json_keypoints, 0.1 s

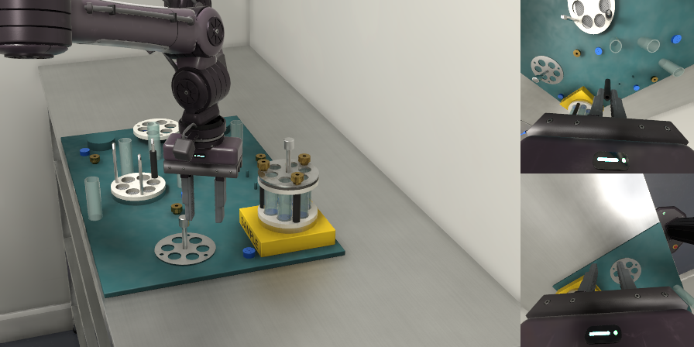R 451 -336 132, -1 0 -100, -89 46 0, 36. L 540 -56 171, 14 -11 -98, 65 76 1, 12. Base. Camera 173 -1420 748, 29 85 -44, 95 -32 0
{"right": {"points": [451.2, -335.9, 252.2, 475.2, -349.2, 132.2, 425.9, -323.5, 132.3]}, "left": {"points": [522.7, -42.8, 289.4, 550.1, -44.3, 171.5, 529.5, -68.6, 171.3]}, "base": [0.0, 0.0, 0.000]}

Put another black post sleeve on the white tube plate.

{"right": {"points": [451.3, -336.4, 251.4, 475.2, -349.7, 131.3, 425.9, -324.0, 131.5]}, "left": {"points": [469.1, -40.0, 296.4, 494.2, -43.0, 178.3, 476.4, -63.9, 178.3]}, "base": [0.0, 0.1, 0.000]}
